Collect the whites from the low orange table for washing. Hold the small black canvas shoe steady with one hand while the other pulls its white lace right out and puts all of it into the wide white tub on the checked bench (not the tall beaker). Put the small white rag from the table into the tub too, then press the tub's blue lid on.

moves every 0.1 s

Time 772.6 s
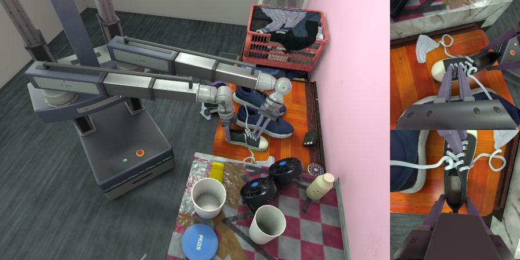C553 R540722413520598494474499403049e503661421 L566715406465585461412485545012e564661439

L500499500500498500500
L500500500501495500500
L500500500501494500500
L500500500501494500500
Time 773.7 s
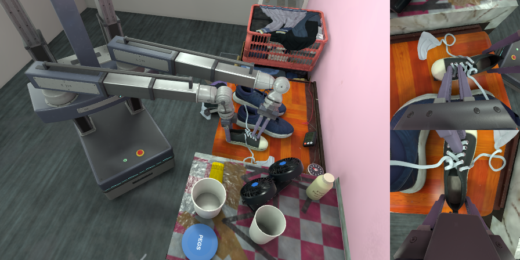C553 R540722413520598494474499403049e503661421 L567715407468586459409484537012e563661441

hold
hold
hold
hold
hold
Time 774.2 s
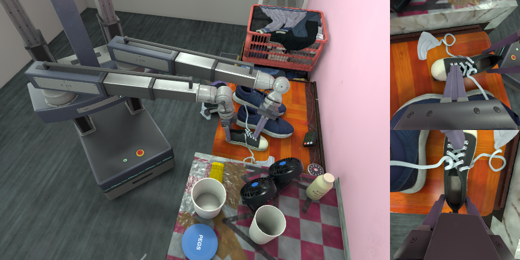C553 R540722413520598494474499403049e503661421 L567715407468585459409484537000e563661441

L501498500499500500500
L502497501
L502496502498500501500
L502495502497500502500
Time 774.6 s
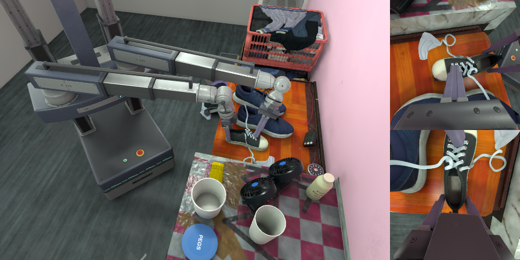C553 R540722413520598494475499403049e503661421 L567714407467584457409483537000e564661441

L504495504497500502500
L506496505
L507497505499500501500
L508498505
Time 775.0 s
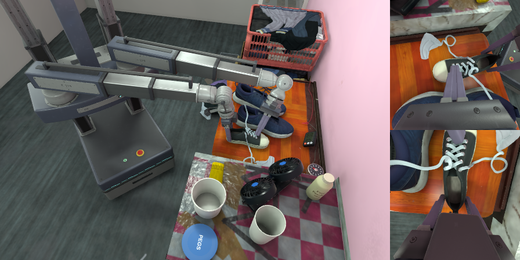C553 R541722414521598495477500403050e503661421 L569713408465582455409482538000e566661444

hold
hold
hold
L503500501500499499500
hold
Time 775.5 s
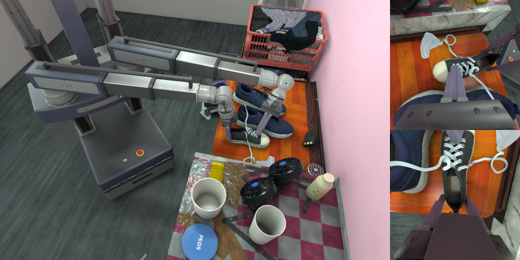C553 R541722414521598495476500403049e503661421 L569713409465582455409482538000e567661444

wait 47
L503499501
hold
hold
hold
hold
hold
hold
hold
hold
hold
hold
hold
hold
hold
hold
hold
hold
hold
hold
hold
hold
hold
hold
hold
hold
L504500500
L505500498
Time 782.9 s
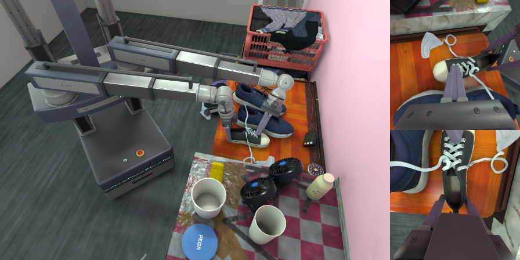C553 R541722414521598495476500403049e503661421 L569713409465582455409482538000e567661444

L506501496
L507501495501500499500
L508501495
L508500495
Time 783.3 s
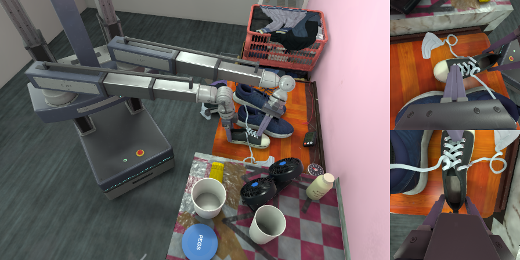C553 R542722414522597495475501403049e503661421 L570713407464583457410481538000e569661442

L507499497499499498500
L506499498
hold
hold
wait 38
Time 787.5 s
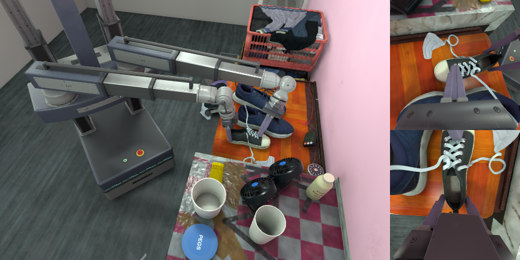C553 R542722413522597495475500403049e503661421 L571713407465583456409482538000e569661442

hold
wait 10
L500499499
L496499499
L492499499
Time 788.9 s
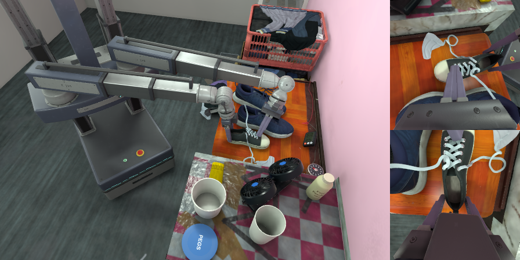C553 R541722413521598495474500403049e503661421 L570713407465583456409482538000e568661442

L491499498
L493499498
L496499498500500500500
hold
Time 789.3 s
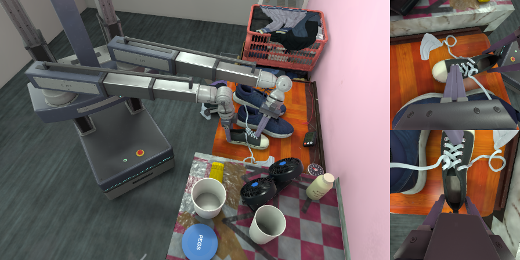C553 R541722413521598495473500404049e503661421 L568713407466583456409483537000e565661442

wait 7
L498498499500500500512
hold
hold
hold
hold
